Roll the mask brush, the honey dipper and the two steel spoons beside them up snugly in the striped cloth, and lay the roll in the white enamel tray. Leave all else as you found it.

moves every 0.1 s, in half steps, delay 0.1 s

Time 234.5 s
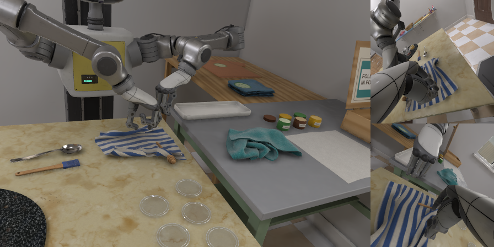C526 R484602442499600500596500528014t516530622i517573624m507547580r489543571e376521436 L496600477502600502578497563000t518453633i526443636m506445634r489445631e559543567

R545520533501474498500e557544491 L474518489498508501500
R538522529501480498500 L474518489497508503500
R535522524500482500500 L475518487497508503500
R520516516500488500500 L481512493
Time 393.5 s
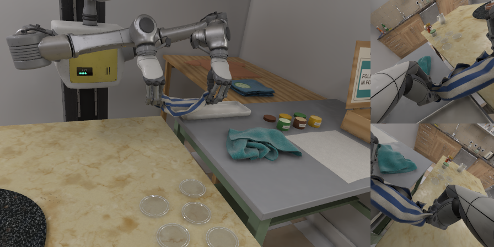C526 R490588467503599515539513409000t517540635i525553635m506553635r489552632e392556457 L538588488487599508462488592000t516462635i526448635m507444637r489448632e543533595

R545496570506500502500t502521493 L542496572506500502500t503476491
R544496572506500502500t502521493 L544496574506500502500t503476491
R544498572506498502500t502521492 L544496572508498502500t503476491
R544498572504498501500t502520492 L544496572508498502500t503476491
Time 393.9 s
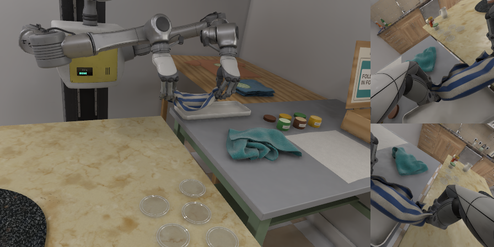C526 R498587480502598519539517409000t517540635i525553635m506553635r489552632e405555464 L546588501485598511461484591000t516462635i526448635m507444637r489448632e543535608

R545496570504498501500t502520492e554482546 L544496572t503476491
R544496572506498502500t502520492e550456551 L544496574506500502500t503476491
R544496572506498502500t502521492e541444553 L544496574506498502500t503476491
R543496570506500500500t502521493e545458556 L542498572506498502500t503476491
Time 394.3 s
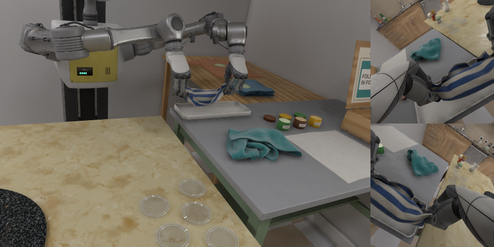C526 R509587497499597523540521411000t517540635i525553635m506553635r489552632e416550473 L557588518484597515461479590000t516462635i526448635m507444637r489449632e542536620

R540500559508500502500t502521493e545482554 L539500561510500503500t503476491
R534506543513500504500t502521492 L533504544515500506500t503476491
R524512519521500508500t502520492 L524512519522500510500t503476491
R516518496528500510500t502520492 L516520496530500512500t503476491
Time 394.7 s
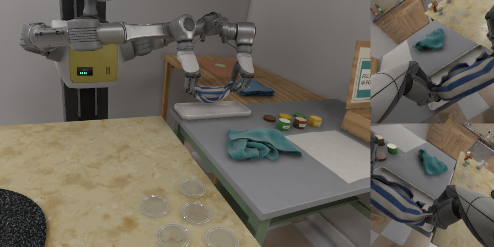C526 R518588509496595530539529413000t517540635i525553635m506553635r489552632e424545484 L565589530480595522461472588000t516462635i526448635m507444637r489449632e540537627

R508518486528500510500t502520492 L508518486528500510500t503476491e515492423
R501510490t502521493 L501508488517500505500t503476491
R496500501504500501500t502521493 Lt503476491
Rt502521493 Lt503476491
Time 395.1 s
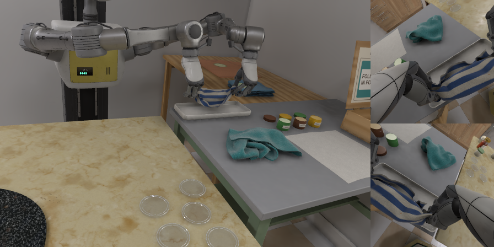C526 R519591507491589544537544418000t517540635i525553635m506553635r489552632e427549486 L567592528474589537463456582000t516462635i526448635m507444637r489449632e543535615

Rt502520492 Lt503476491
Rt502520492 Lt503476491
Rt502520492 Lt503476491
R497498497t502520492 L497498497t503476491
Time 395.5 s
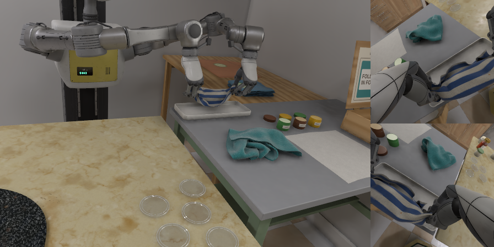C526 R519591508491590544537544418000t517540635i525553635m506553635r489552632e427549486 L567592529474589537463456582000t516462635i526448635m507444637r489449631e543535615

Rt502520492 L495498496t503476491
Rt502521493 L497498497t503476491
Rt502521493 Lt503476491
Rt502521493m500496498 Lt503476491
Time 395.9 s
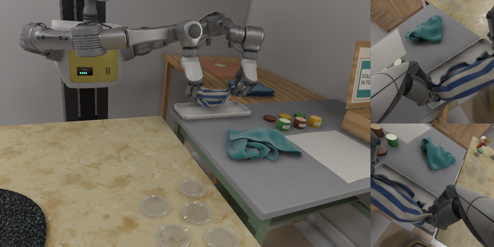C526 R519591507491590543537544418000t517540635i525553635m506553634r489552632e427549485 L567592528474589537463456582000t516462635i526448635m507444637r489449631e543535615

Rt502520492 Lt503476491
Rt502520492 Lt503476491
R497498497503500503500t502520492 L496498499503500503500t503476491
R500498492514500508500t502520492 L500496494513500506500t503476491
R506498487524500511500t502520493 L502496486524500511500t503476491
R507500483528500512500t502521493 L503496482530500512500t503476491
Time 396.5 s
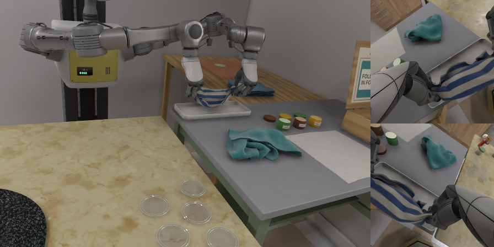C526 R519591507488587547536548420000t517540635i525553635m506553635r489552632e428549486 L567592528473588540464452580000t516462635i526448635m507444637r489449631e543535612

R507500483530500512500t502521493e531498546 L500498484530500512500t503476491
R503498488526500511500t502520492e533488553 L500496485530500512500t503476491
R502496494517500507500t502520492 L499494489526500511500t503476491
Rt502520492 L498494493515500506500t503476491
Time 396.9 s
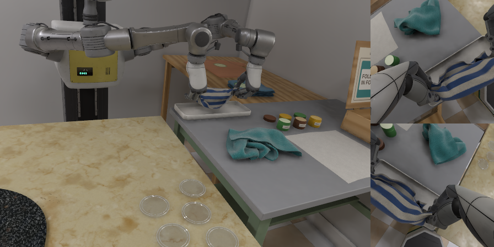C526 R521591504482576562531565430000t517540635i525554636m506553635r489552632e433549494 L567592525466576555469436570000t516462635i526448635m507444637r489449631e544536595

Rt502520492 L496496499506500502500t503476491
Rt502520492 Lt503476491
Rt502520492 L498498501t503476491
Rt502521493 L498498499t503476491
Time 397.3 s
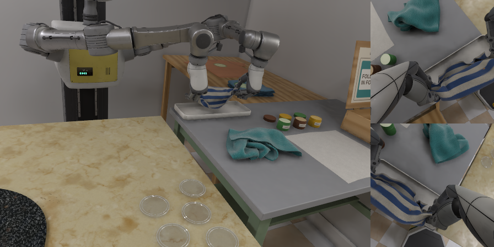C526 R521591504480573566530569434000t517540635i525553635m506553634r489552632e434549496 L567591524463569562472428563000t516462635i526448635m507444637r489449632e543536590

Rt502521493 Lt503476491
R493498504t502521492 Lt503476491
Rt502520492 Lt503476491
Rt502520492 Lt503476491
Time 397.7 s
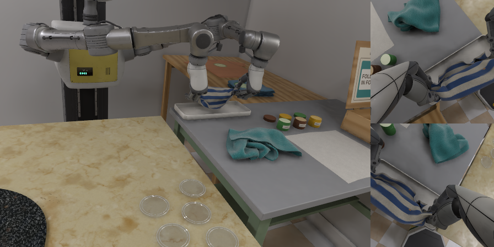C526 R521591504480573566530568433000t517540635i525554636m506553634r489552632e434549495 L568591524463569562472428563000t516462635i526448635m507444637r489449632e543536589

Rt502520492 Lt503476491
Rt502520492 Lt503476491
Rt502520493 Lt503476491
Rt502521493 Lt503476491
R496504499499498498500t502521493 L498504499493500496500t503476491
R500514494493498496500t502520492e502504501 L499514498483500493500t503476491
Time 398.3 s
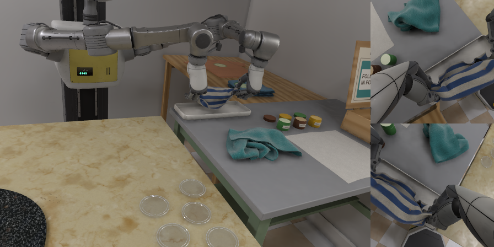C526 R521591504480573566530568433000t517540635i525553635m506553634r489552632e433549495 L568591524463569562472428563000t516462635i526448635m507444637r489449632e543536589

R502520492491500495500t502520492 L501520496481500493500t503476491
R502522492491500495500t502520492e500500500 L502522494487500494500t503476491
R500526492491500495500t502520492e501502498 L500524492491500495500t503476491
R501524490491500495500t502520493 L501522490491500495500t503476491
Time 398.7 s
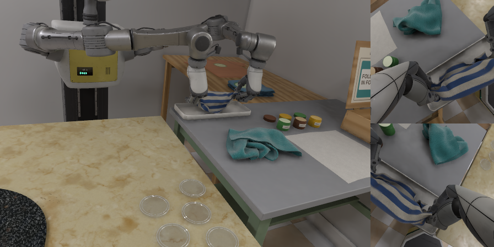C526 R522595502481576562532564430000t517540635i525553635m506553634r489552632e433549493 L568595523466577554469436570000t516462635i526448635m507444637r489449631e544537595

R500522492491500495500t502520493 L502520492489500495500t503476491
R500520492487500494500t502521492 L502518494487500494500t503476491
R500518494486500492500t502521492 L500518494485498494500t503476491e501502519
R499516496482502491500t502521492 L499516496482498491500t503476491
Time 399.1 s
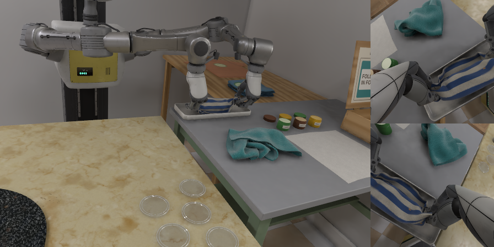C526 R523600500483580557534559427000t517540635i525553635m506553634r489552632e431550491 L569600521468581550467442574000t516462635i526448635m507444637r489449632e545539598

R496514499478502490500t502521492 L499512498476500489500t503476491
R495512503473500486500t502521492 L497512503472500488500t503476491
R497506503478500488500t502521492 L497506503478500490500t503476491
R498500501t502521492 L497500503489500495500t503476491
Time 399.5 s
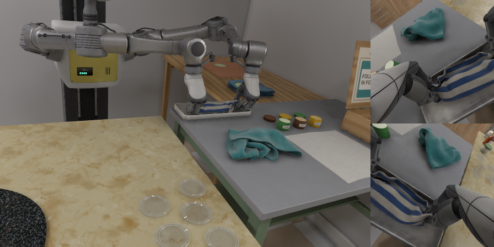C526 R523604499490590542538543418000t517540635i525553635m506553634r489552632e428549487 L570604519475590535463457582000t516462635i526448635m507444637r489449632e545539606

R498500499498500499500t502521492 Lt503476491
Rt502521492 Lt503476491
Rt502521492 Lt503476491
Rt502521492 Lt503476491
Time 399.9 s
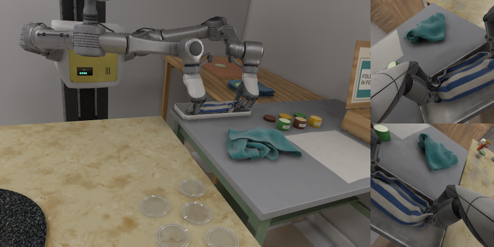C526 R523605498492592538539538416000t517540635i525553635m506553634r489552632e427549486 L570605519477592531462462584000t516462635i526448635m507444637r489449632e545539610

R495496503t502521492 Lt503476491
R497496503t502521492 L497496503t503476491
Rt502521492 Lt503476491
Rt502521492 Lt503476491
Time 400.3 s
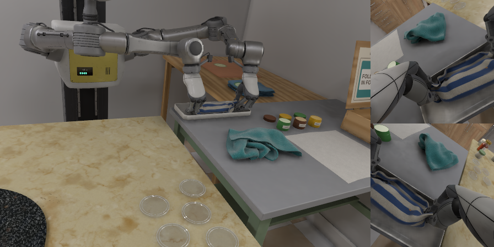C526 R523605499492592538539538416000t517540635i525553635m506553634r489552632e427549486 L570605520477592531462462584000t516462635i526448635m507444637r489449632e545539610

Rt502521492 Lt503476491
Rt502521492 Lt503476491
R498498501498500499500t502521492 L495498503496500499500t503476491
R493500509489500495500t502521492 L493500509487500494500t503476491
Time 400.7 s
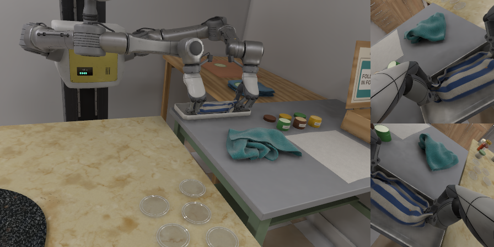C526 R524605499492592538539538416000t517540635i525553635m506553634r489552632e427549486 L570605520477592531462462584000t516462635i526448635m507444637r489449632e545539610

R489500516478500490500t502521492 L492500514480500490500t503476491
R488500520475500487500t502521492 L489500518474500489500t503476491
R489502516477500487500t502521492 L488500515474500489500t503476491
R493502509485500494500t502521492 L491502510t503476491
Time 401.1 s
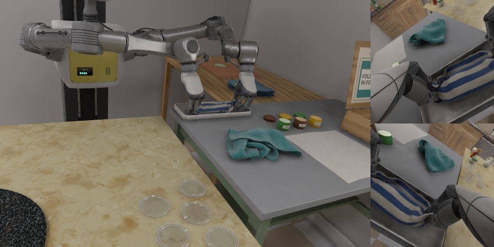C526 R523605501498596526540525412000t517540635i525553635m506553634r489552632e426547485 L569605522482597519460475588000t516462635i526448635m507444637r489449632e543540619

Rt502521492 Lt503476491
R498500499500500500500t502521492 Lt503476491
Rt502521492 Lt503476491
Rt502521492 Lt503476491
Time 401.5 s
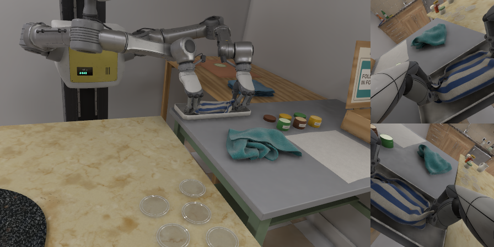C526 R522606501501598520541518411000t517540635i525553635m506553634r489552632e425546485 L569606522485598513460482590000t516462635i526448635m507444637r489449631e542540624

Rt502521492 Lt503476491
Rt502520493 Lt503476492i496511496
Rt501513495i499495498m500502500r500506501 Lt502484494i497503498m499502497r500494501
Rt499497499i501511501m500512501r500515501 Lt499501498i500489501m499489499r500485501
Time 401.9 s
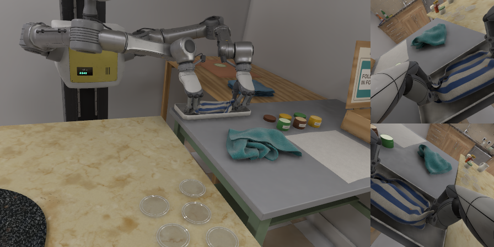C526 R522606502501598520541518411000t517540635i525553635m506553634r489552632e425546485 L568606523484598513460482590000t516462635i526448635m507444637r489449632e542540624

Rt497485500i501523501m500518501r500524500 Lt498514499i500479500m499480499r500476500
Rt497481500i500522500m500522501r500517499 L498496501t497518500i500479501r500482500
Ri499516499m500514500r500508499 Lt497516500i499483499m500486499r500492499
Rt499494500i499510499m500509500r500506499 Lt499506500m500491500r500494499
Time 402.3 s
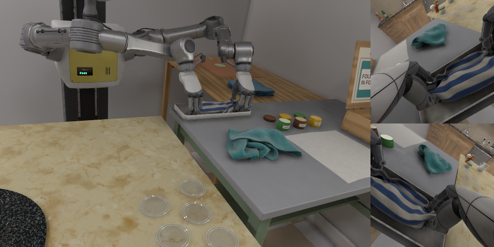C526 R522606502501598520541518411026t515528634i525571636m506570635r489573632e425546485 L568606523484598513460482590027t515471634i526429636m506428635r489427632e542540624

Rt500499500i499506499m500506500r500505500 Li499497499m500495500
Ri500502500 Lm500499501
Rm500505501
hold
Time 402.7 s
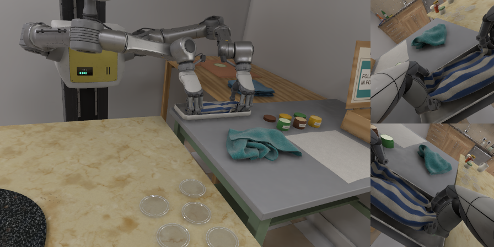C526 R522606502501598520541518411041t514522634i524580635m506578634r489579631e425546485 L568606523485598513460482590040t514477634i525421635m506421635r489421631e542540624

R498500501
Ri500499500
R495498503 L497498503
L497496503
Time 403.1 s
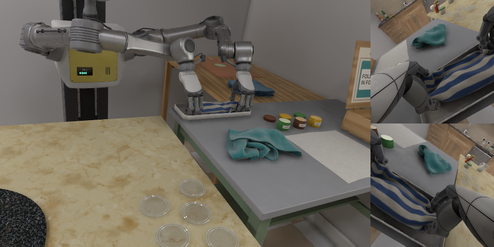C526 R522605502501598520541518411041t514523634i525580635m506579635r489579631e425546485 L568605523485598513460482590040t514477634i525421635m506422635r489421631e542540624

R498494501m500502502e501496504 L497494503
R498492501e502492507 L498490501498500499500
R497484503498500499500 L496484501
R495476503496500499500m501500500 L495476503497500497500
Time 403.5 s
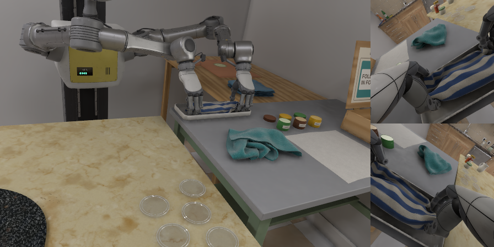C526 R522605502501598520541518411042t514523634i525579635m506581636r489579631e425544485 L568605523485598512460482590040t514477634i525421635m506421636r489421631e542540625

R495468503495500496500m500498499 L495468505495500496500
R495462505493500496500m500497499 L496462505493500496500
R496458505491500495500 L497458503491500495500
R497458503491500495500 L497456503491500495500
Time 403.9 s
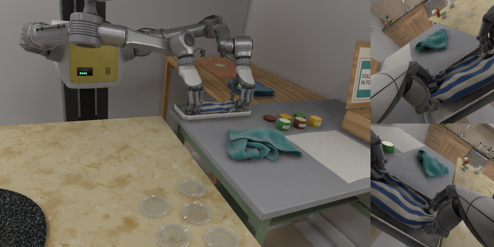C526 R522599502502599517541514410041t514523634i525579635m507580636r489579631e425541486 L568599523487599509459486590040t514477634i525421635m506421636r489421631e541540628

R498470501 L497470503
R498486501498500499500 L496486499498500499500
hold
L498498499
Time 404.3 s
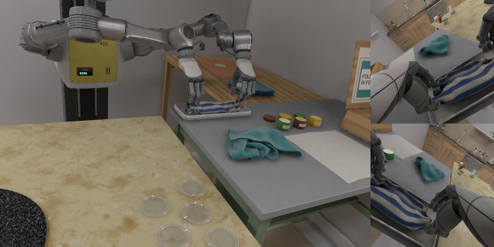C526 R522593503504599512541510409040t514523634i525579635m507579636r489579631e424537487 L568593524489599505459491591040t514477634i525421635m506421636r489421631e540539630

hold
hold
L498498501
hold
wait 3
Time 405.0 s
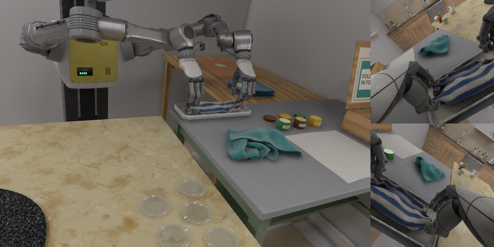C526 R522594503504599512541510409040t514523634i525579635m507579636r489579631e424537487 L568594523488599505459491591040t514477634i525421635m506421636r489421631e540539630

hold
hold
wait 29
R493500504502500501500t500498500i500502500m500502500r500503500 L495492509505500504500t500502500i500498500m500498500r500497500
R489504509506500502500t499496500i500504500m500504500r500504500 L491490516513500506500t500503500m500497500
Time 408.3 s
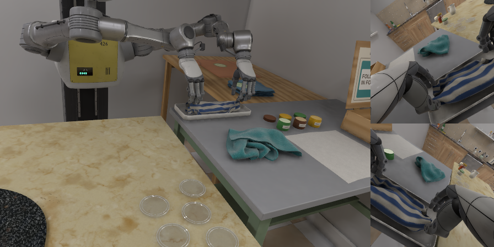C526 R522594503504599512541510409040t514523634i525579635m507579636r489579631e424537487 L568594523488599505459491591040t514477634i525421635m506421636r489421631e540539630

R491510510508500502500 L488494520519500507500
R494514507509500505500 L491502518521500508500
R495518505507500504500 L495512511518500509500
R495522503505500504500 L498520506514500508500e508496471
